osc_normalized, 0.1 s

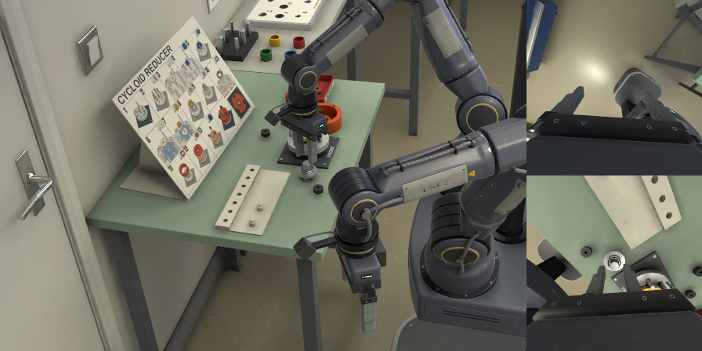R 447 -87 70, 0 0 -100, 86 -51 0, 33. L 202 461 200, 0 0 -100, 47 -88 0, 110. Base. Camera -10 1367 1186, 29 -74 -61, -95 -30 -9

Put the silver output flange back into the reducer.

[0.002, -0.001, -0.022, 0.000, 0.000, 0.000, 0.41, 0.000, 0.000, 0.000, 0.000, 0.000, 0.000, -1.00, 0.000, 0.000, 0.000]
